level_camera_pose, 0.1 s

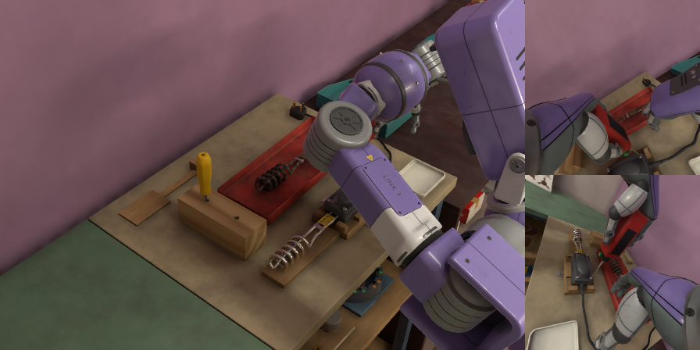R 323 943 1296, -1 100 -1, -98 -1 -18, 78, tips 15 0 124, 23 94 126, 6 94 125, -10 40 66. L 241 867 1215, -2 100 1, 82 2 -57, 35, tips 13 -23 124, 18 -72 125, 4 -73 125, -14 -63 120. Base. Camera 1926, 1 64 77, 100 -2 0
R581736574499600499402499482078t500500500i500500500m500500500r500500500 L560717554498600501582502443035t500500500i500500500m500500500r500500500 B500500500

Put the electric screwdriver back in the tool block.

Ri500500499m500501500 L560716554497600502581503441020t510445468i502536485m501520492r502498501
